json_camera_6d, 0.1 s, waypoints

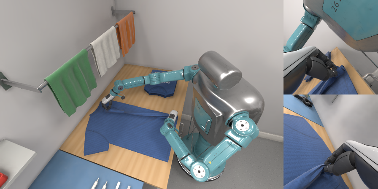R -272 112 1170, -9 76 64, -91 20 -37, 0, tips 15 36 125, 22 49 125, 4 48 125. L 246 169 1115, 24 26 94, -28 94 -19, 0, tips 15 -38 125, 22 -51 126, 4 -48 125. Base. Camera 1730, -6 -72 -69
{"right": {"position": [-0.272, 0.112, 1.170], "rotation": [0.412, 0.618, -0.670, -0.907, 0.204, -0.369], "gripper": 0.000, "thumb": [0.015, 0.036, 0.125], "index": [0.022, 0.049, 0.125], "middle": [0.004, 0.048, 0.125]}, "left": {"position": [0.246, 0.169, 1.115], "rotation": [0.930, 0.212, -0.299, -0.275, 0.943, -0.186], "gripper": 0.000, "thumb": [0.015, -0.038, 0.125], "index": [0.022, -0.051, 0.126], "middle": [0.004, -0.048, 0.125]}, "base": [0.000, 0.000, 0.000]}

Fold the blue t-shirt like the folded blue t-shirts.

{"right": {"position": [-0.274, 0.134, 1.179], "rotation": [0.444, 0.609, -0.657, -0.891, 0.225, -0.394], "gripper": 0.001, "thumb": [0.021, 0.077, 0.104], "index": [0.017, 0.023, 0.110], "middle": [0.005, 0.036, 0.118]}, "left": {"position": [0.245, 0.176, 1.117], "rotation": [0.931, 0.209, -0.299, -0.269, 0.947, -0.174], "gripper": 0.000, "thumb": [0.021, -0.077, 0.103], "index": [0.018, -0.026, 0.112], "middle": [0.005, -0.037, 0.118]}, "base": [0.000, 0.000, 0.000]}
